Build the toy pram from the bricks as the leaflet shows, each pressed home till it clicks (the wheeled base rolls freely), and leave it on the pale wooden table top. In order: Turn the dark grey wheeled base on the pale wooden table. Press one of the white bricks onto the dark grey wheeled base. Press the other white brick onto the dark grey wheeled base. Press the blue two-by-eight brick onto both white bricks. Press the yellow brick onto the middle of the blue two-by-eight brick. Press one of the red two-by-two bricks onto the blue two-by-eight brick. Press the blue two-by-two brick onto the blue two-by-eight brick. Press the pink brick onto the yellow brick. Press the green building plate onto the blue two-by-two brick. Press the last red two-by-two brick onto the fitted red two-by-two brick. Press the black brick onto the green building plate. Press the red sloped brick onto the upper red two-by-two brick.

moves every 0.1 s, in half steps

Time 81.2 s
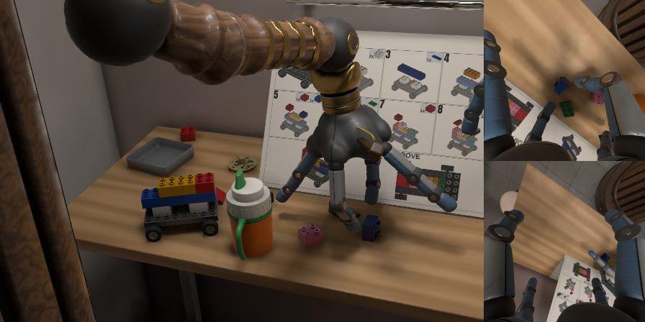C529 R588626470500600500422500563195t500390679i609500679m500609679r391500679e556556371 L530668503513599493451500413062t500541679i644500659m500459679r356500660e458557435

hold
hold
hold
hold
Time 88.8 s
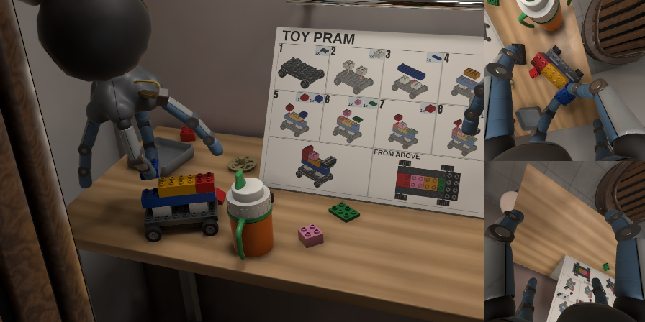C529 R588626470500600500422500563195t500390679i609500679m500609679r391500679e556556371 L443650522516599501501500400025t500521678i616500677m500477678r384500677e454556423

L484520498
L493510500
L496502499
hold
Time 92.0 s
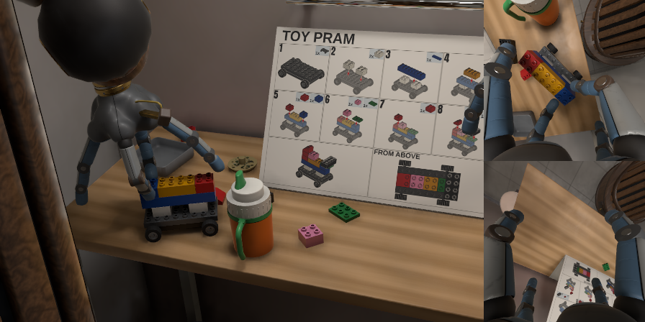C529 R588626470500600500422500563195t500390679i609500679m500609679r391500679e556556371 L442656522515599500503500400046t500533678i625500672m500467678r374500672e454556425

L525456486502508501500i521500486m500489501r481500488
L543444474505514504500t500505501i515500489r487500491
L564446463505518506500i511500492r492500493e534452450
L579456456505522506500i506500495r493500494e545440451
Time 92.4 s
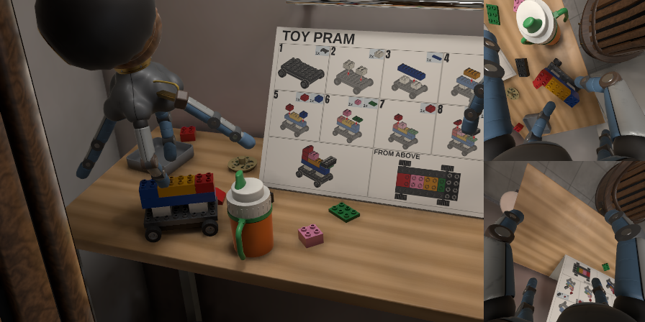C529 R588626470500600500422500563195t500390679i609500679m500609679r391500679e556556371 L453645515512599502492503400062t500541679i645500659m500459679r359500662e457550416

L587464455505524506500r496500496
L588472453504526508500i502500498r495500496
L588480453504526508500r495500496e517452456
L592488455505528506500e530444465
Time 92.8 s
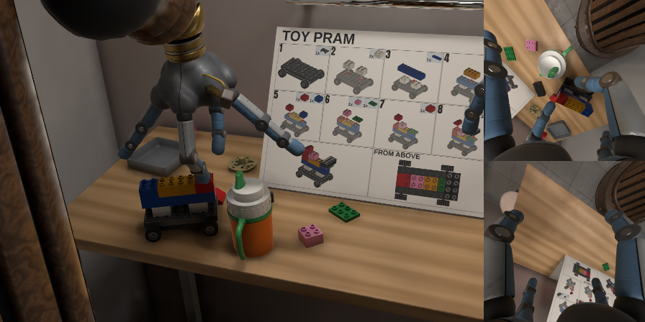C529 R588626470500600500422500563195t500390679i609500679m500609679r391500679e556556371 L473640505507600504472505404062t500541679i644500660m500459679r355500659e462539405

L591496460506528509500r498500498e520460472
L590506464506530509500
L586516471504530508500r498500498
L579526476504532508500
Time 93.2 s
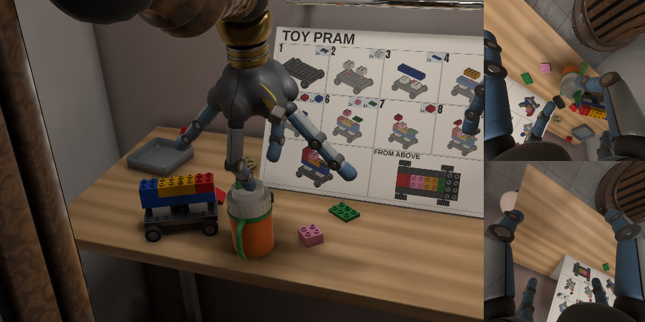C529 R589626470500600500422500563195t500390679i609500679m500609679r391500679e556556371 L493642498500600507450506413062t500541679i644500659m500459679r356500660e464534401

L567538486504532508500
L555546495504532508500
L542548503503530507500
L529550508503528507500
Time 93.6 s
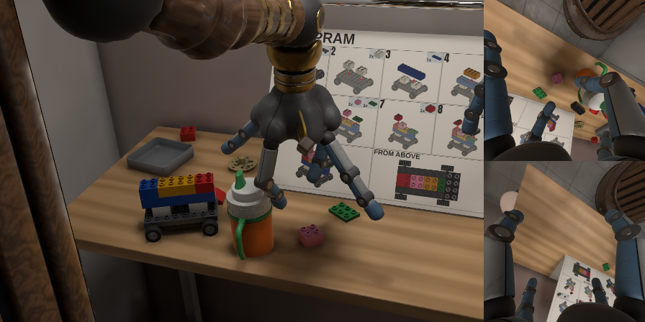C529 R588626470500600500422500563195t500390679i609500679m500609679r391500679e556556371 L505652498495599510431503428062t500541679i644500659m500459679r356500660e462540406

L521552512501526506500
L515554513502524504500
L508552513502522504500
L505548511500518503500
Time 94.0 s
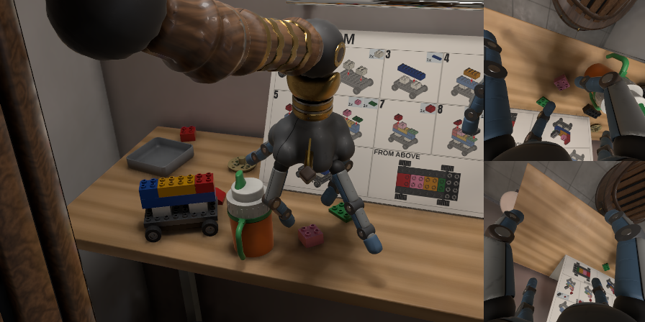C529 R588626470500600500422500563195t500390679i609500679m500609679r391500679e556556371 L508664501491599512419500441062t500541679i644500659m500459679r356500660e460547414

L501538508500510500500e502514531
L499526504500504500500
L497512500
hold
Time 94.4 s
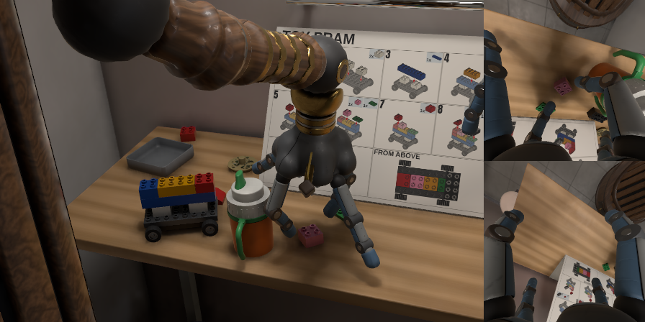C529 R588626470500600500422500563195t500390679i609500679m500609679r391500679e556556371 L508669502491599512417500444062t500541679i644500659m500459679r356500660e460549419

hold
L497498500
hold
hold
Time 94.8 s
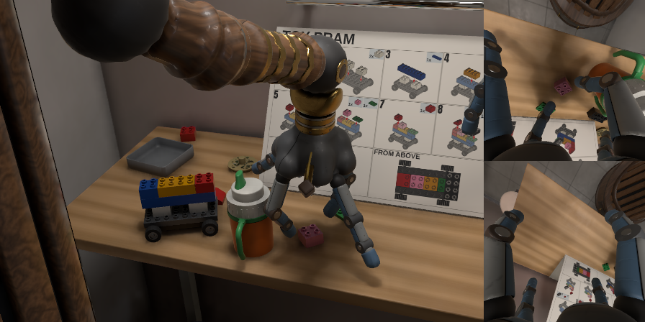C529 R588626470500600500422500563195t500390679i609500679m500609679r391500679e556556371 L508669502491599512417500444062t500541679i644500659m500459679r356500660e460549419

hold
hold
L497498500
hold
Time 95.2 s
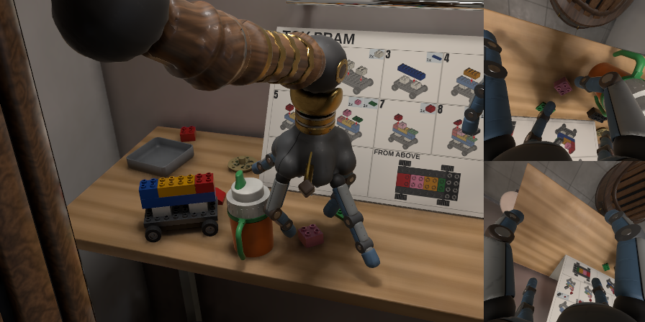C529 R588626470500600500422500563195t500390679i609500679m500609679r391500679e556556371 L508669502491599512417500444062t500541679i644500659m500459679r356500660e460549419

hold
L498514499t500494500i502500498m500505500r498500498
L498530499t500489500m500511500
L497530500t500488500m500512500
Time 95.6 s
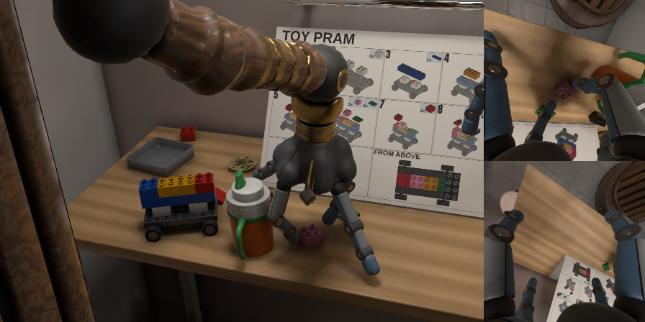C529 R588626470500600500422500563195t500390679i609500679m500609679r391500679e556556371 L508673502491599512417499444049t500534679i643500660m500465679r357500660e460551421

L499522502t500488500m500512500
L497510500t500489500m500513500
Lt500496498i502500498m500506497
L498498499t500486493i499500500m500520490r501500500
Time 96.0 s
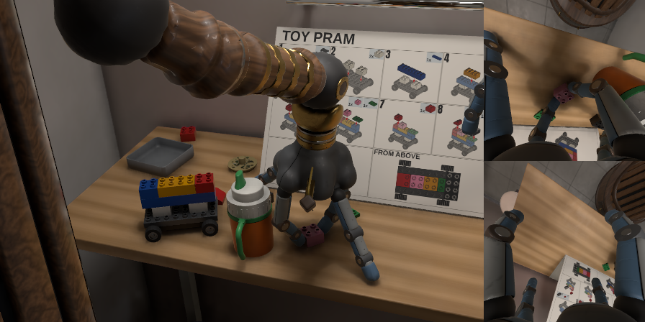C529 R588626470500600500422500563195t500390679i609500679m500609679r391500679e556556371 L508675502491599512417500444030t500524679i643500661m500475679r357500660e459552423

L498496499t500479487i496500503m500531480r504500503
L497484500t500473484i493500505m500536476r507500506
L498470503498498499500t500473483i494500504m501538474r506500505
L499456504498494499500t500473482i496500503m501538473r505500503
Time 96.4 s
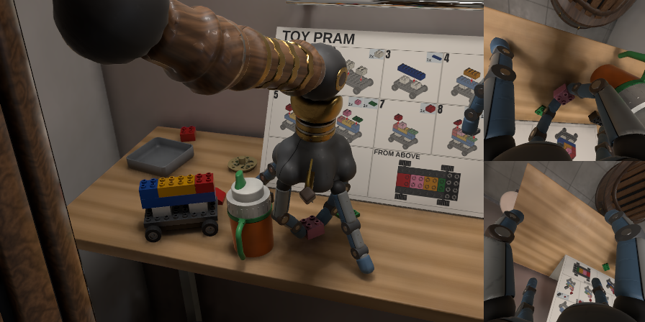C529 R588626470500600500422500563195t500390679i609500679m500609679r391500679e556556371 L508671502492599512418500443025t500522677i630500671m499477677r366500668e459551421

L500448510501488498500i499500501m502539473r504500503
L499448514501482498500r503500502e529472494
L498452520498478499500i501500499e535470503
L495452524498474499500
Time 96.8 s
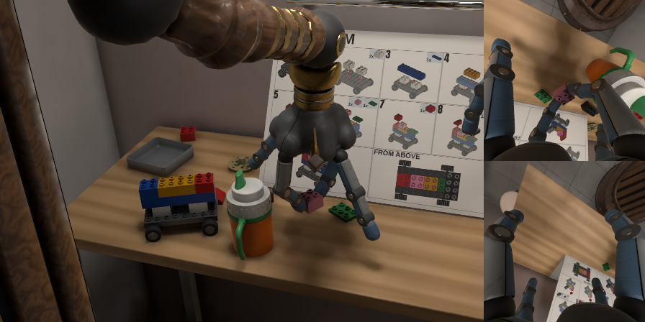C529 R588626470500600500422500563195t500390679i609500679m500609679r391500679e556556371 L509660506492599510427501432025t500521677i629500671m499476677r371500671e464545418

L491454526498472499500
L483454527498468499500t500474483i497500502r501500501
L473454530498466499500i495500503r502500501
L464456533498466499500
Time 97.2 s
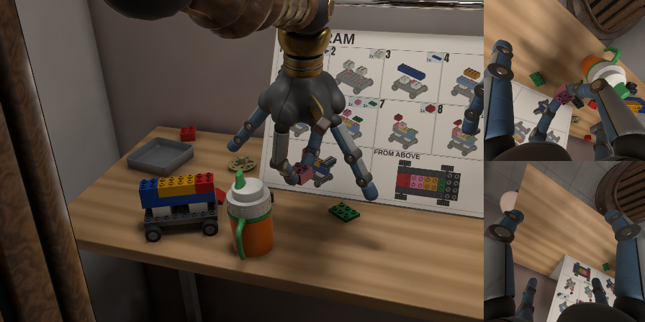C529 R588626470500600500422500563195t500390679i609500679m500609679r391500679e556556371 L505650512491599507446501416025t500521677i626500673m499476677r373500672e470540419

L453460535500464500500i498500501m503539473r500500499
L442466532500464500500i499500501e527480514
L433470531500464500500
L428478527499464502500
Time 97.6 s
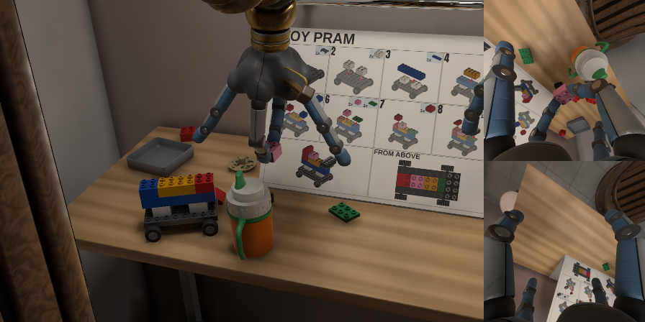C529 R588626470500600500422500563195t500390679i609500679m500609679r391500679e556556371 L492643519490599504471501404025t500521677i625500674m499476677r377500675e475536421

L422486523499464502500i504500498r494500496
L415492518500464500500
L409500513500464500500
L405508508499464502500
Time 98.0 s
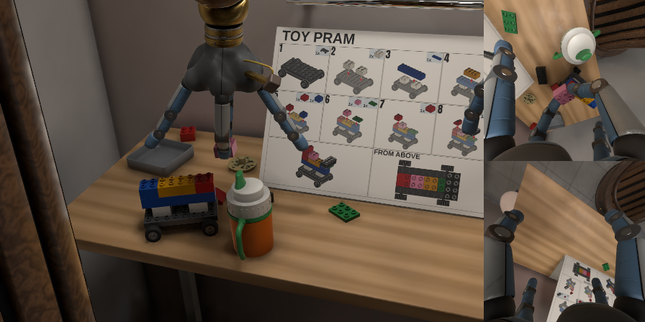C529 R588626470500600500422500563195t500390679i609500679m500609679r391500679e556556371 L474643522490599500498500400025t500521677i627500672m499476677r376500674e477535424

L408514505499466502500
L422522503500472503500
L440528501500478503500
L466528500499488502500
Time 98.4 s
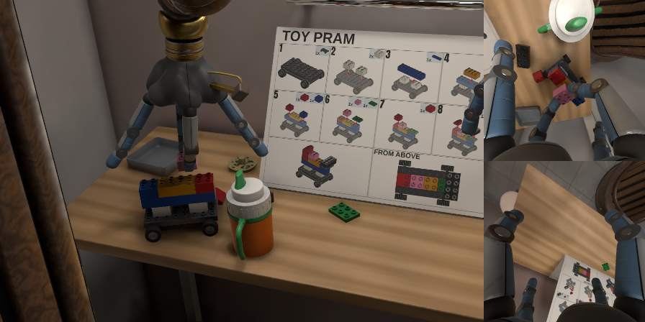C529 R588626470500600500422500563195t500390679i609500679m500609679r391500679e556556371 L459648523489599498518500402025t500521677i627500672m499476677r376500674e476538428

L484522501500496500500
L493512500
hold
L498500499500500500500
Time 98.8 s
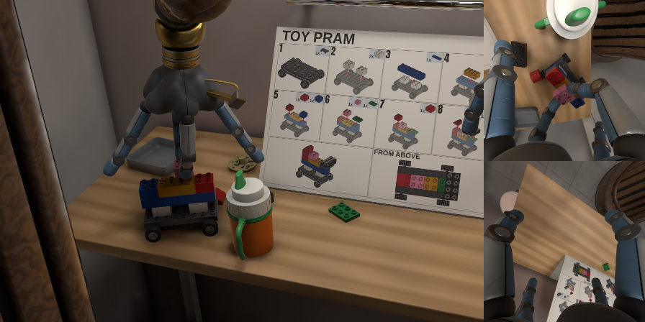C529 R588626470500600500422500563195t500390679i609500679m500609679r391500679e556556371 L458650523488599498518500402025t500521677i627500672m499476677r376500674e476539429

hold
hold
L498502499498500503500
L500508497496500505500
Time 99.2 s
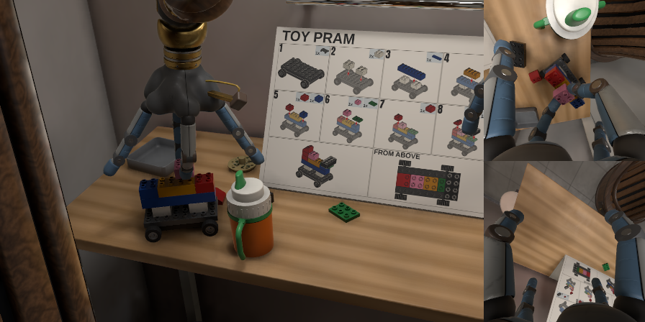C529 R588626470500600500422500563195t500390679i609500679m500609679r391500679e556556371 L458651523487599497518499402025t500521677i627500672m499476677r376500674e476539430

L498510499498500503500
L496508499
hold
L497504498
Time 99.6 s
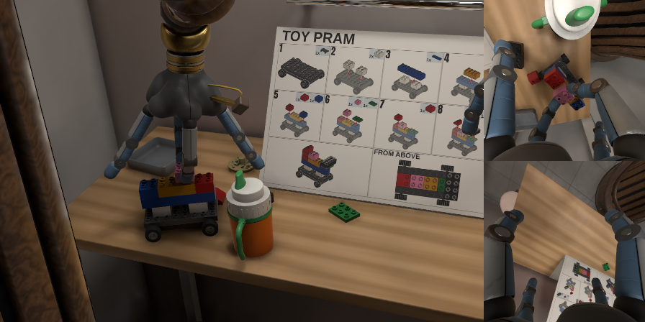C529 R588626470500600500422500563195t500390679i609500679m500609679r391500679e556556371 L458652523486599496519499402025t500521677i627500672m499476677r376500674e475540431

L496504499
L497504500t499474483m503539473
L497508500
L497510500
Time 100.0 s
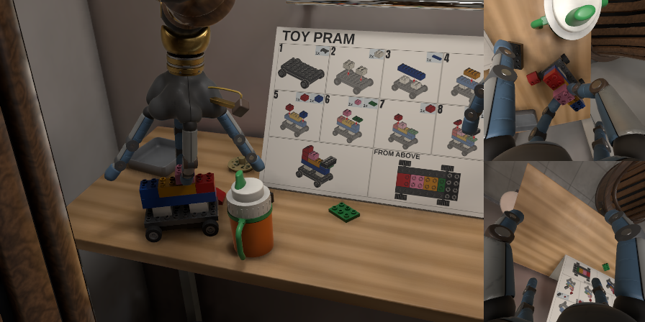C529 R588626470500600500422500563195t500390679i609500679m500609679r391500679e556556371 L458653523486599496518499402025t500521677i627500672m500476677r376500674e475540431

L496514499
L496516499
L496514499
Lt500474483m501539472
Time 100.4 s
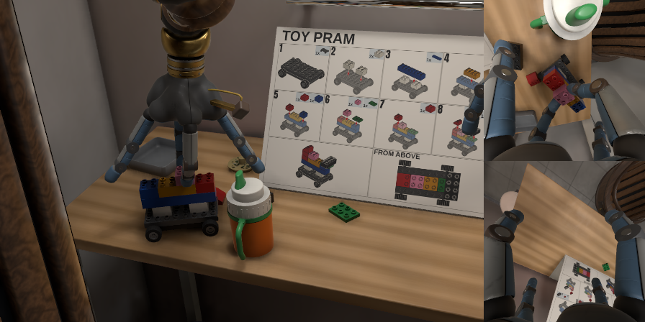C529 R588626470500600500422500563195t500390679i609500679m500609679r391500679e556556371 L458654522486599496518499402025t500521677i627500672m499476677r376500674e475540431

hold
hold
L496506499t500486492i501500499m501522488r497500498
L496500499t500499500i501500500m500500501r499500500
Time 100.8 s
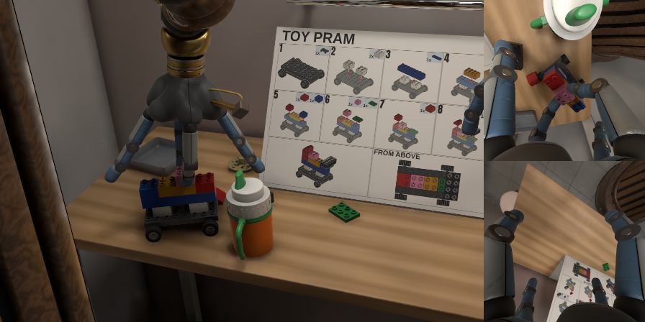C529 R588626470500600500422500563195t500390679i609500679m500609679r391500679e556556371 L458654523486599496518499402026t500522677i627500673m499476677r377500675e475541431

L496500499t500501500m500499500
Lt500501500i501500499m500499500
Lt500501499m500499499
Lt500503500m500498500
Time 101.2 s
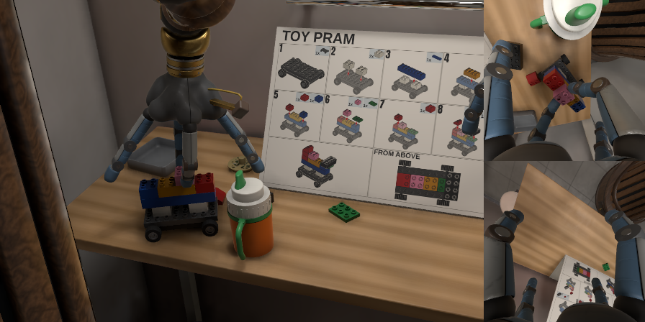C529 R588626470500600500422500563195t500390679i609500679m500609679r391500679e556556371 L458654522486599496518499402030t500524677i627500672m499474677r376500674e475540431

Lt500507501i510500493m501494501r489500493
Lt500509501i514500490m501493501r487500491
Lt500506501i513500490r490500493
Li511500491m500498501r488500491
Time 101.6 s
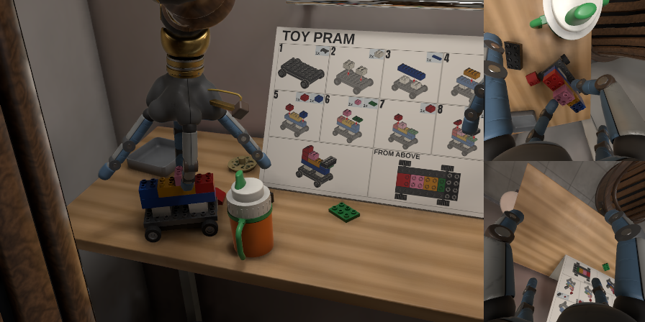C529 R588626470500600500422500563195t500390679i609500679m500609679r391500679e556556371 L458654522486599496518499402045t500532678i639500663m500467678r367500668e475540431

Lr495500496
Lt500511504m500490504r495500496
Lt500535508i502500498m500465507r495500496
Lt500557505m500439504r491500492
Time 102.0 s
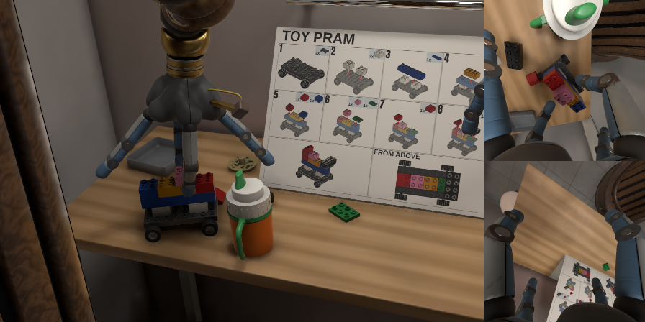C529 R588626470500600500422500563195t500390679i609500679m500609679r391500679e556556371 L457654522486599496518499402085t500553685i645500659m500449685r362500664e475540431

Lt500558499i501500499m500434497
Lt500545493m500452493r495500496
Lr495500496
Lt500512496
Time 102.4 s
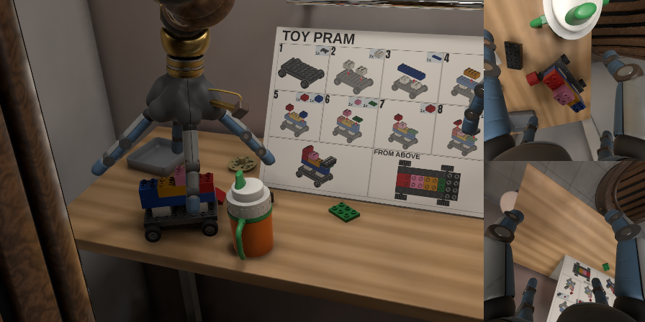C529 R588626470500600500422500563195t500390679i609500679m500609679r391500679e556556371 L457654522486599496518499402195t500608680i646500658m500392680r356500659e475540431

hold
hold
Lr498500498
L497496500t500490500m500504499
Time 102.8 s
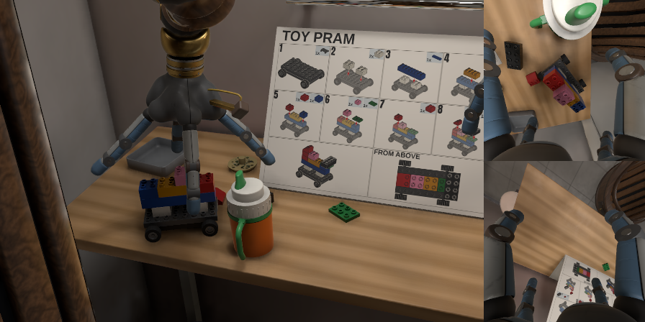C529 R588626470500600500422500563195t500390679i609500679m500609679r391500679e556556371 L457654522486599496518499402195t500611679i646500658m500390679r356500659e475540431

L500486500t500486500m500510499
L506476499500502500500m500511500r498500498
L520464497498508499500t500492500m500511500e516478495
L536456494495516496500t500495500m500512500e517476493
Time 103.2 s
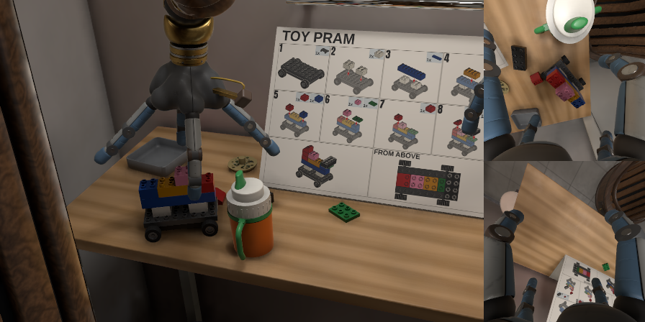C529 R588626470500600500422500563195t500390679i609500679m500609679r391500679e556556371 L461648522486599496514498401172t500595679i646500658m500403679r356500660e477538430

L553460492494522495500t500495500m500511500
L564472490494526495500t500495500m500511500
L570482489495528494500t500494500m500512500
L569488486493530493500t500493500m500512500
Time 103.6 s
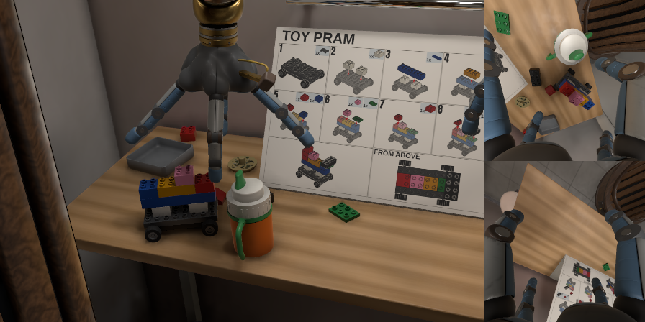C529 R588626470500600500422500563195t500390679i609500679m500609679r391500679e556556371 L476642520489599494494493400151t500589679i646500658m500417679r356500660e478535427

L566494484493530493500t500492500m500512500
L562498483496528492500t500492500m500512500
L558502481496528492500t500492500m500512500
L560504479496528492500t500492500m500512500
